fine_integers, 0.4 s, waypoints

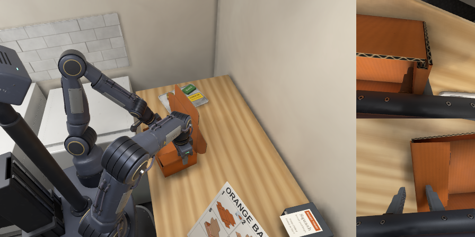R 428 -46 93, 0 0 -100, 0 100 0, 40. L 424 198 22, 40 0 -92, -1 100 -1, 10. Base. Camera 209 -588 933, 26 65 -72, 90 -43 -6
42830,-4556,9274,-66,31373,66,3989,42447,19756,2201,-204,27268,-42,954,0,0,0

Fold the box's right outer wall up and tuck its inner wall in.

42958,-4190,7176,-71,29575,-28,2389,42434,19883,1646,-229,27072,-6,881,-11,-7,0
